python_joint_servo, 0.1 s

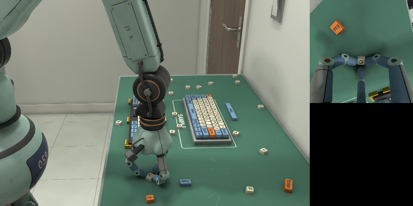R joints 11 36 122 3 18 -131, 395 -77 9, -1 0 -100, -45 89 1, 19, tips 0 -19 132, 15 9 132, -14 8 132. Torso joints 318. Base. Camera 379 -752 540, 3 90 -43, 100 -4 0
arm.servo_j([0.190, 0.625, 2.132, 0.057, 0.317, -2.285])
arm.gripper.move(0.019)
arm.move_thumb(0.000, -0.019, 0.132)
arm.move_index(0.015, 0.009, 0.132)
arm.move_middle(-0.014, 0.008, 0.132)
torso.move(0.318)
base.move(0.000, 0.000, 0.000)

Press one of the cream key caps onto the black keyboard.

arm.gripper.move(0.015)
arm.move_thumb(0.000, -0.018, 0.132)
arm.move_index(0.013, 0.007, 0.132)
arm.move_middle(-0.013, 0.007, 0.132)
